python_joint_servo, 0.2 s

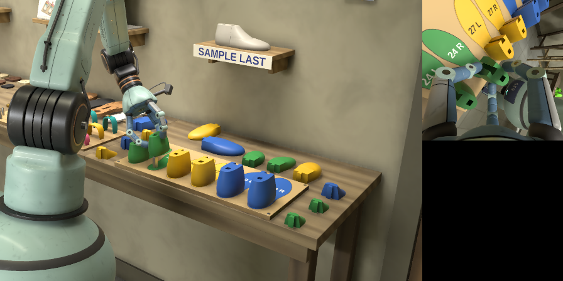R joints -30 25 111 -37 71 -146, 337 65 88, -13 -66 -74, -91 -22 36, 42, tips 0 -30 145, 25 13 145, -25 13 145. Torso joints 205. Base. Camera -596 -747 552, 77 53 -35, 57 -82 3
arm.servo_j([-0.526, 0.439, 1.945, -0.647, 1.244, -2.546])
arm.gripper.move(0.042)
arm.move_thumb(0.000, -0.030, 0.145)
arm.move_index(0.025, 0.013, 0.145)
arm.move_middle(-0.025, 0.013, 0.145)
torso.move(0.205)
base.move(0.000, 0.000, 0.000)

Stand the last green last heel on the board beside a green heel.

arm.servo_j([-0.529, 0.449, 1.940, -0.647, 1.240, -2.550])
arm.gripper.move(0.027)
arm.move_thumb(0.000, -0.021, 0.142)
arm.move_index(0.014, 0.008, 0.141)
arm.move_middle(-0.013, 0.006, 0.139)
